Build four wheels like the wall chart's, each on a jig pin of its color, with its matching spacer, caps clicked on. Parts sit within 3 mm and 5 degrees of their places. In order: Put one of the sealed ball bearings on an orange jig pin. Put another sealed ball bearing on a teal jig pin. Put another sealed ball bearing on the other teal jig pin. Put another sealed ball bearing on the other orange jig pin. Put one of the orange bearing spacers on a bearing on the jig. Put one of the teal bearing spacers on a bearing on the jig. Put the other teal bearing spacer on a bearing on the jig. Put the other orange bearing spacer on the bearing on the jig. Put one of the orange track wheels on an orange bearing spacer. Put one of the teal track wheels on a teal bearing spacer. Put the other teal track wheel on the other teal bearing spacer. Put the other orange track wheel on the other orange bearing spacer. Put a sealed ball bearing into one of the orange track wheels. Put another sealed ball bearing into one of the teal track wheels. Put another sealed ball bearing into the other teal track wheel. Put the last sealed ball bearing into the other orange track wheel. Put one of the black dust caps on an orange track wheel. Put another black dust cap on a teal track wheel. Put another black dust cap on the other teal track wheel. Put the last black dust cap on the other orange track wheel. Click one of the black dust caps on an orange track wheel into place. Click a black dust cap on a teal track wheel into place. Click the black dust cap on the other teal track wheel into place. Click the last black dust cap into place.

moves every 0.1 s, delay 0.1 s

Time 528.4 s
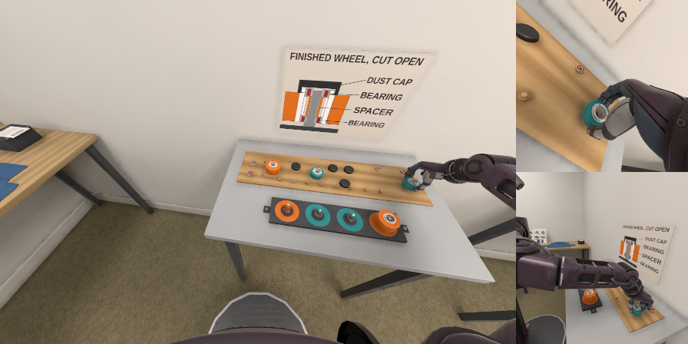C548 R631613342500600500512500599041t513512604i520567606m505566605r492534552l482534547e614557256

R460474480500483500500r500500498l500500498
R451483476500483500500
R447492475500483500500r500500498l500500498
R446497475499482500500
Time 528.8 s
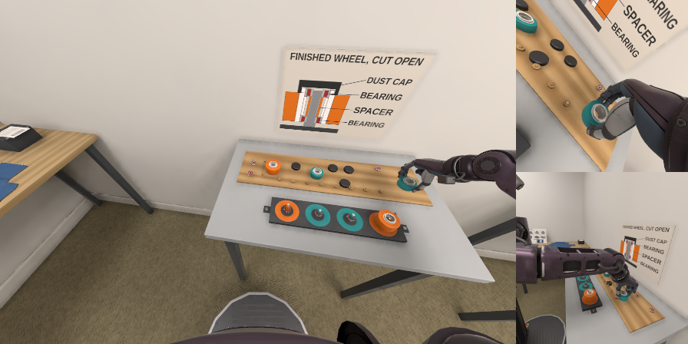C548 R613604333501600501486500599041t513512605i520567606m505566605r492534550l482534545e617551244

R445499474499482501500
R446500474499482501500r500501498l500501499
R445501474500482501500
R445501475500482501500
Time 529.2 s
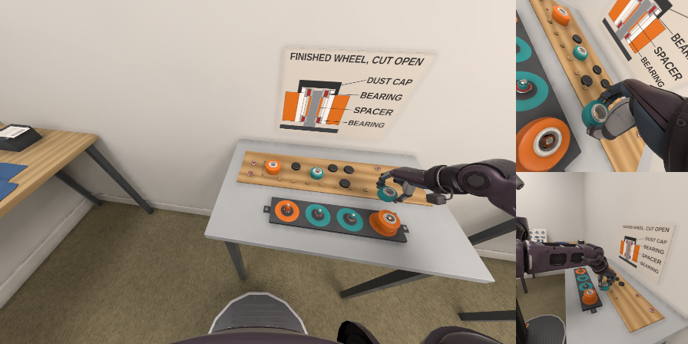C548 R594604324501600500464500593041t513512605i520567606m505566605r492534548l482534543e617549239

R447501475499482501500
R450501476499482501500
R460503481499485501500i498490498r500501499
R474506489499489500500
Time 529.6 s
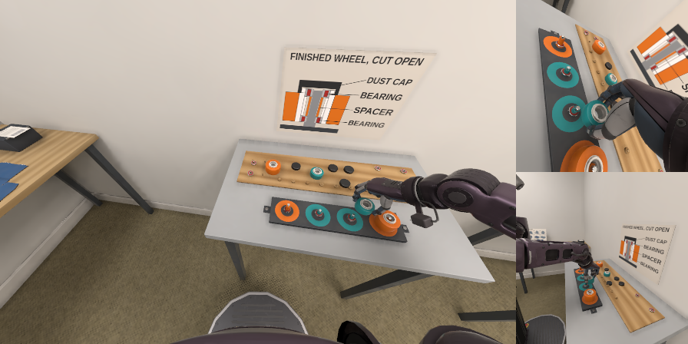C548 R574604314500600500442500582041t513512605i520567606m505566605r492535547l482535543e617549237

R487506495500494500500
R495503498500497501500
hold
hold
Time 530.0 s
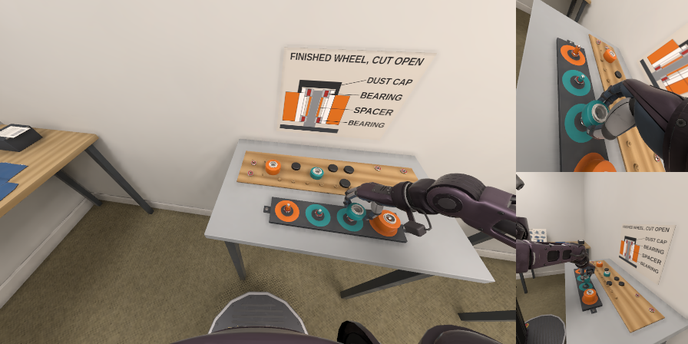C548 R569606312500600500436500577041t513512605i520567605m505566605r492535547l482535543e617549238

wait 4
R498500501
hold
R499500500
hold
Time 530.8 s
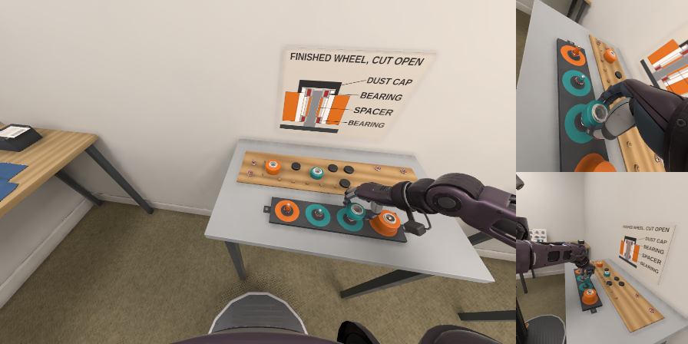C548 R569606312500600500436500577041t513512605i520567605m505566605r492535547l482535543e617549239

hold
hold
R500502500
R501505500
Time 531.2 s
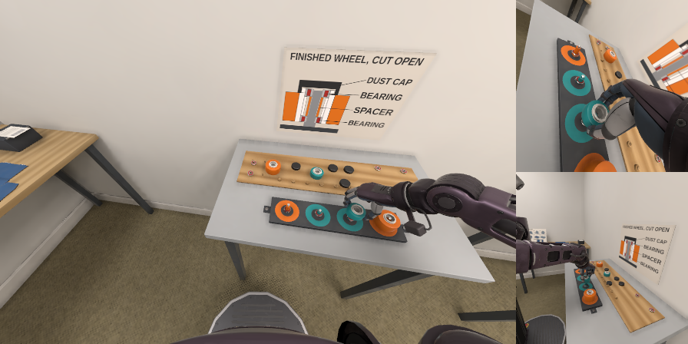C548 R569606312500600500436500577041t513512605i520567605m505566605r492535547l482535543e617549239

R500506500
R499506500
R499508500
R499511500
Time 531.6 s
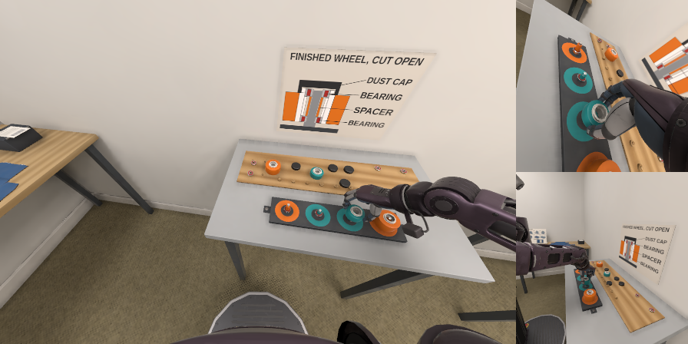C548 R569609312500600500436500577041t513512605i520567605m505565605r492535547l482535543e617550239

R499513500
R499512500
R499507500
hold
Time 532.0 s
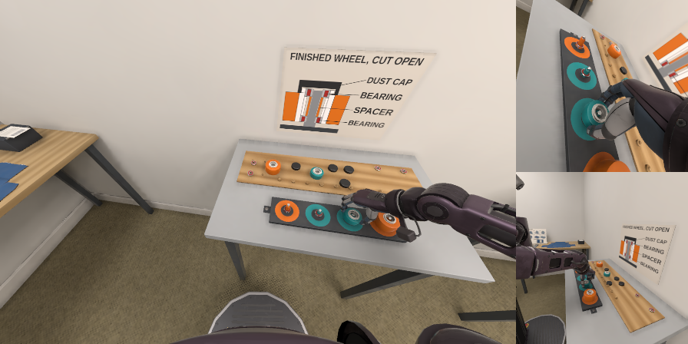C548 R569614312500600500436500577041t513512605i520566605m505565605r492535547l482535543e617551240

hold
Rt500516497i500492499m500494498
Rt500506500i500497500m500497500
Rt500499500i500501500m500501500
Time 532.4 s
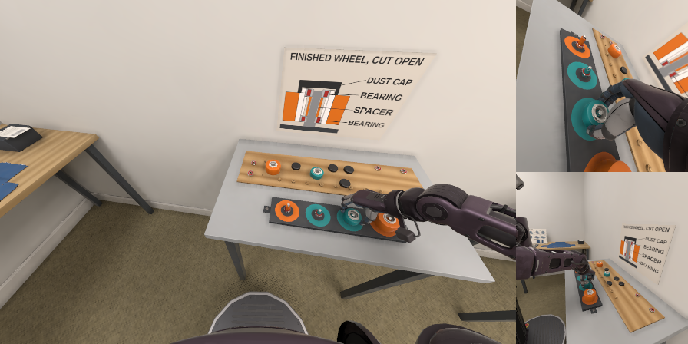C548 R569614312500600500436500577042t513512605i520567605m505566605r492535547l482535543e617551240

Rt500497500i499503500m500503500
Rt500495500i499505500m500505500
Rt500491500i500510500m500511500r500498502l500499503
Rt500493500i500506500m500508500r500499505
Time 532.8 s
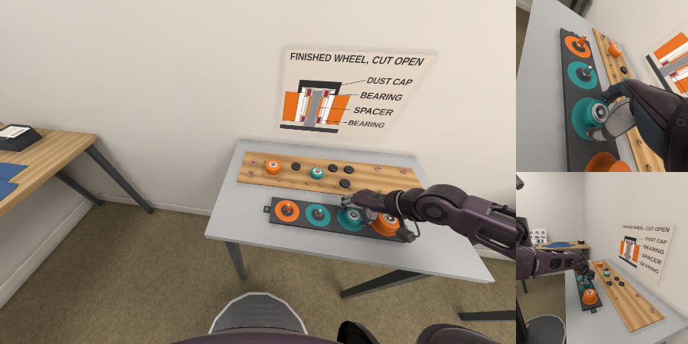C548 R569614312500600500436500577050t513507605i519571605m505570606r492535547l482534543e617551240

Rt500496500r500499504l501498503
Rl501499504
R499493501r500501503
R498484502t500501500i501500500m500499500
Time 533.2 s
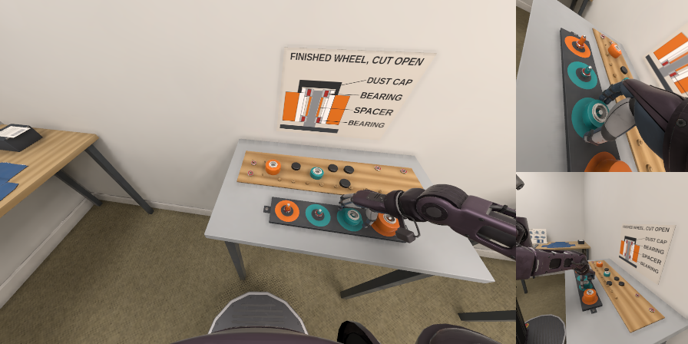C548 R569614312500600500436500577062t513502605i519576605m505577606r492534551l482532548e617551240

R495476511r500500503l500500501
R491473523l500500501
R487480537
R483490546e493513547
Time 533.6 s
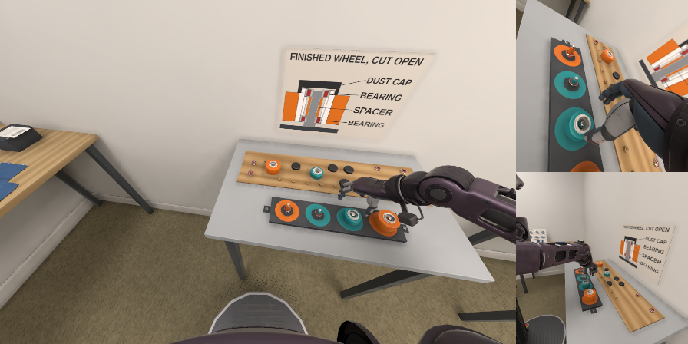C548 R567605318500600500436500577061t513502605i520576605m505576606r492534555l482532550e617551243

R482497550e488512551
R482499551e485509550
R482501549r500500501
R482501550
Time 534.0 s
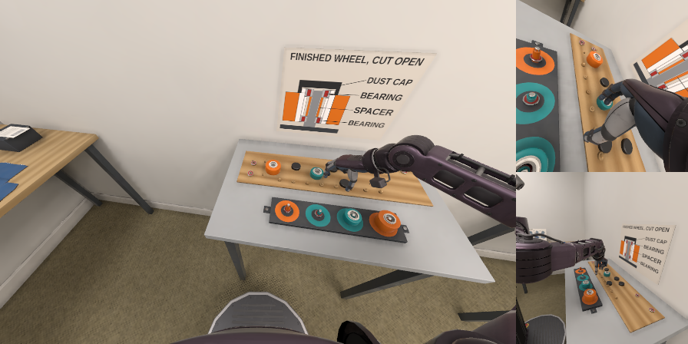C548 R560604338499600499436500577061t513503605i520576605m505576606r492534555l482533550e612556263

R483506545
R485512539
R491514524
R496511510
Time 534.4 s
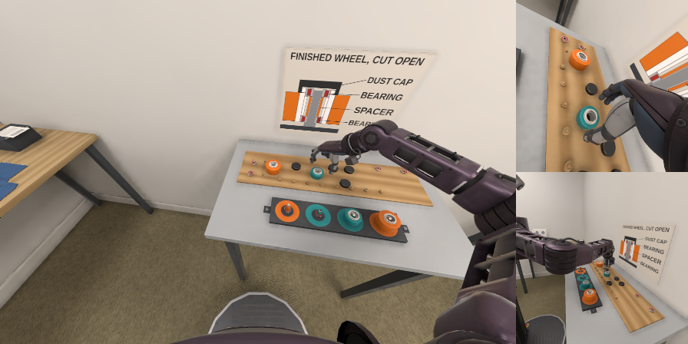C548 R554607356499600499436500577061t513503605i520576605m505576606r492534556l482533550e603560280

R500506502
hold
R499500499
hold
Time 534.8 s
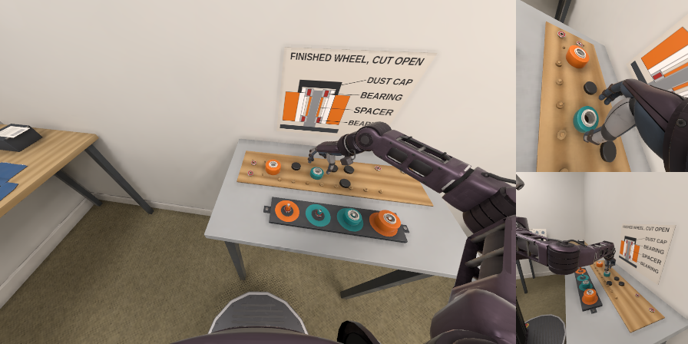C548 R554609357500600500436500577061t513503605i520576605m505576606r492534556l482533550e601562282

hold
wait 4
R499499498
hold
hold
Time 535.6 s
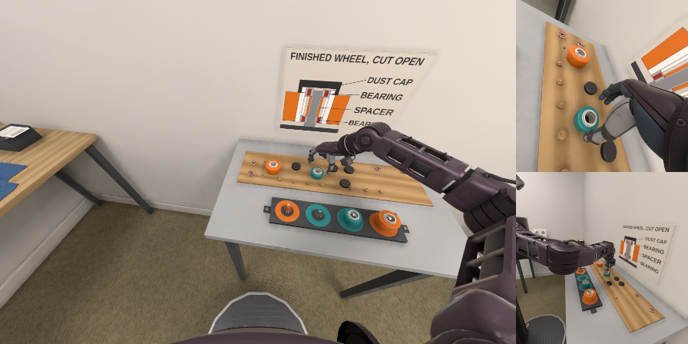C548 R554609357500600500436500577061t513503605i520576605m505576606r492534556l482533550e601562282

hold
R499504499
R499509499
R499515499
R499517499
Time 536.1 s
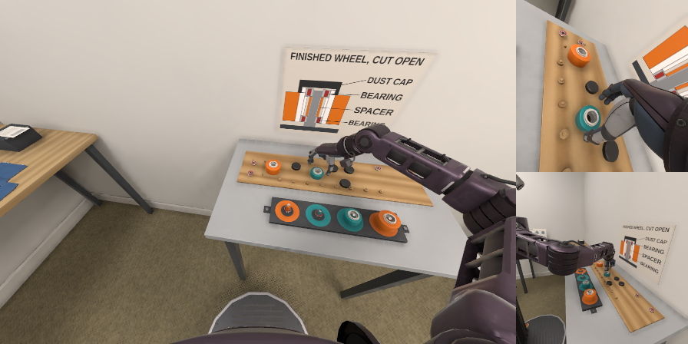C548 R554611357500600500436500577061t513503605i520576605m505576606r492534556l482533550e601563282

R499514499
R499509499
hold
R499501499
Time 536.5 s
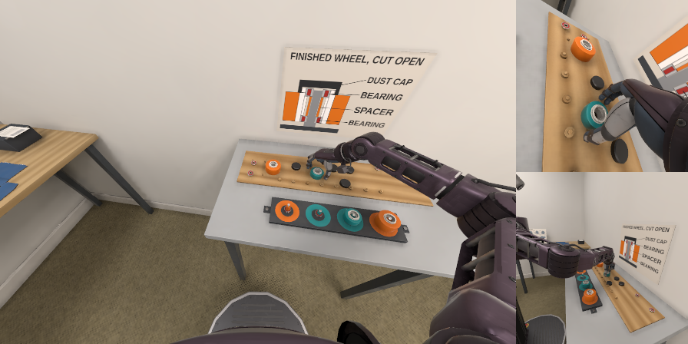C548 R554616357500600500436500577061t513503605i520576605m505576606r492534556l482533550e601565282

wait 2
Rt500504500i500495500m501495500
hold
Rt500504500i500495500m500495500
Rt499504500i500495500m500495500
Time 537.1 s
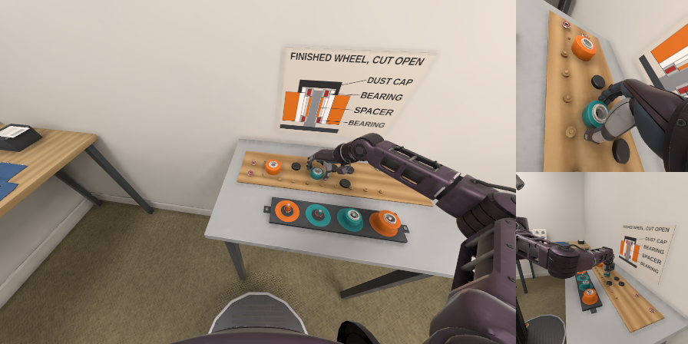C548 R554617357500600500436500577054t513505605i520572605m506572606r492534556l482533550e601565282

Rt499504500i500495500m500495500
Rt500504500i500495500m500495500
Rt500504500i500495500m500494500
Rt500499500i499500500m500497500
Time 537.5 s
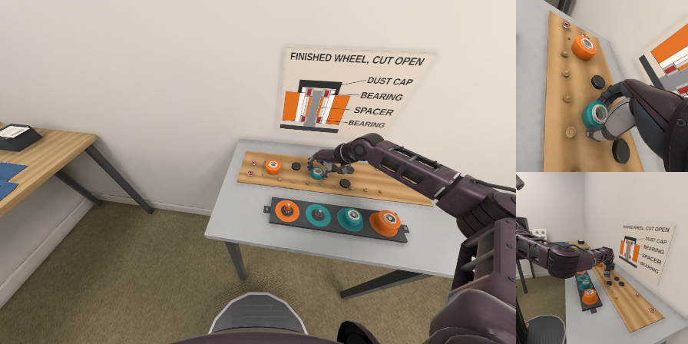C548 R554617357500600500436500577044t512509605i520566606m505566606r492534556l482533550e601565282

Rt500506500i499497500m500497499r500500499
Rt501515498i499494499m500495498r500500497l500500498
Rt501520497i499492499m500493498l501500498
Rm500492498l501500498
R499495499500499499500t501519496i499489498m500489497r499500498l501500498
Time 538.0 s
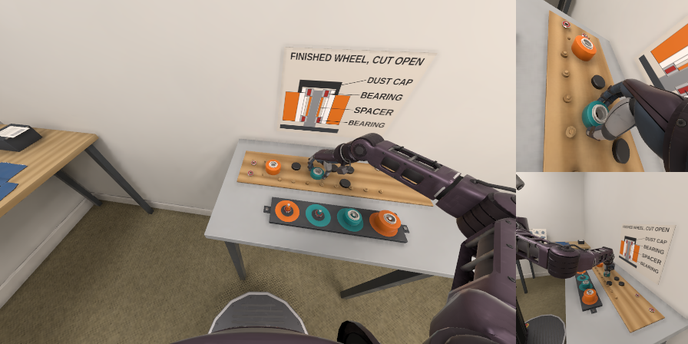C548 R554617357500600500436500577042t513511605i520566605m505565605r492534553l482533549e601565282

R499486499500497499500t501519497r499500498
R497477491500494500500r500500498l500500498
R494471477500492500500
R491473461500490500500m499490498r500500498l500500498
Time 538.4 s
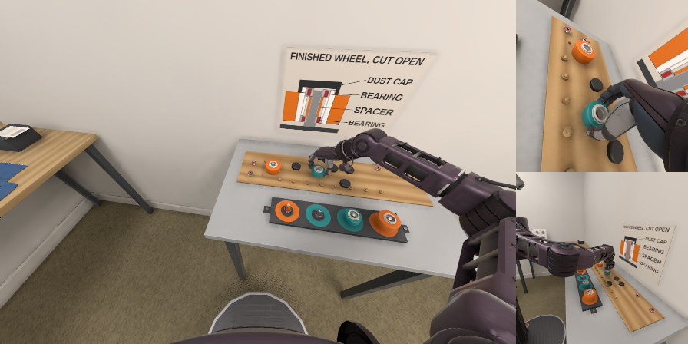C548 R553612356500600500433500574042t513510604i520565605m506564605r492534551l483533546e602563281

R490482451500490500500e518487473
R489491446500490500500
R488497444499490500500r500501498l500501499
R488500446499490501500
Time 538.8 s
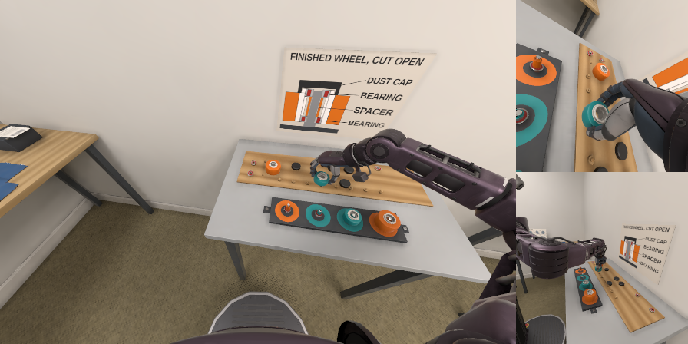C548 R550605338501600501423500564041t513510604i520565605m505564606r492534549l482533545e608559271

R488501450499490501500
R490503460499491500500
R494505475499493500500
R497506489
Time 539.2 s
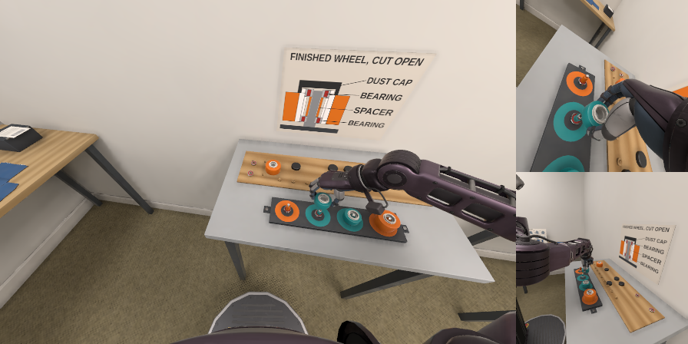C548 R546605318500600501415500553041t513510604i520565605m505564606r492535548l482534544e613557261

hold
R498501499
hold
hold
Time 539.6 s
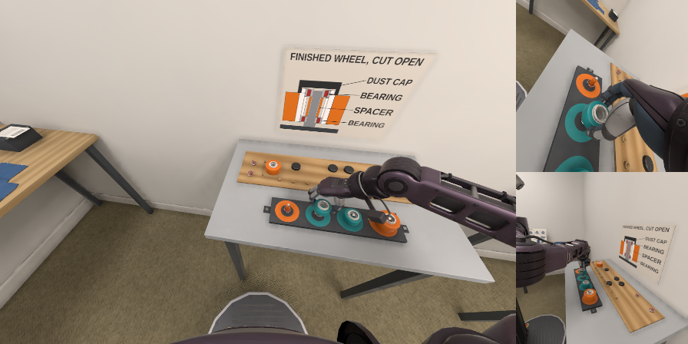C548 R545607315500600500414500551041t513510604i520565605m505564606r492535548l482534544e613557259

Rt500520497r500501499l500501499
hold
hold
hold
hold
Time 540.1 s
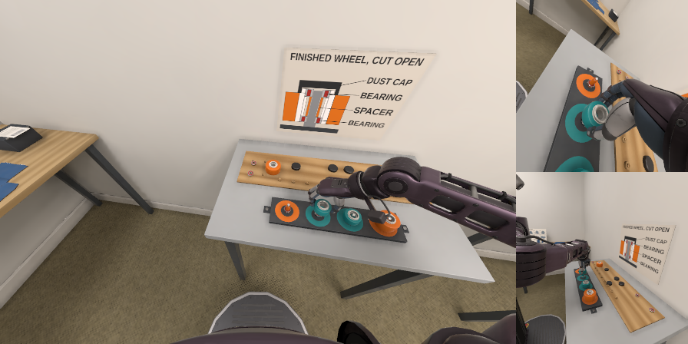C548 R545607315500600500414500551041t512510604i520565605m505564606r492536547l482535543e613557259

hold
R499500500
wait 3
R499502500
R499504500
R499506500
R499507500
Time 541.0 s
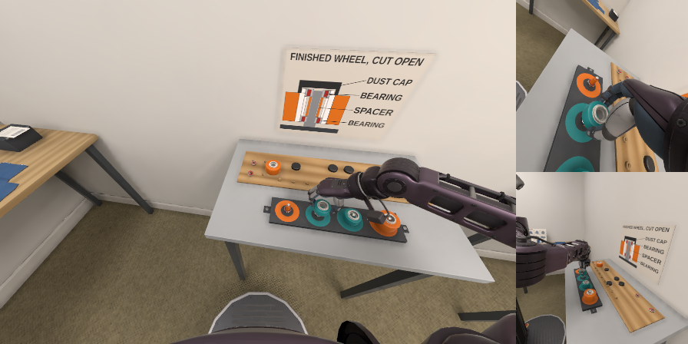C548 R545608315500600500414500551041t512510604i520565605m505564606r492536547l482535543e613557259

R499509500
R499511500
R499512499
R499511499
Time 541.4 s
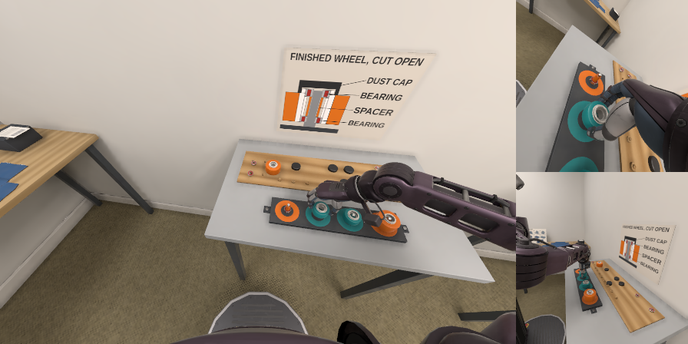C548 R545611316500600500414500551041t512510604i520565605m505564606r492536547l482535543e613559260

R499507500
hold
hold
Rt501515498i500493499m500493498
